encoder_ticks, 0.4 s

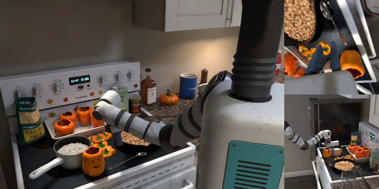R joints 29 22 77 6 -109 -38, 448 -404 101, -6 -22 -97, -48 86 -17, 28. Torso joints 936. Camera 126 413 654, 25 -90 -36, -97 -26 0
2377,2304,2927,2121,813,1618,28,936

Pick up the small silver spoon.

2416,2268,2741,2058,806,1536,28,936
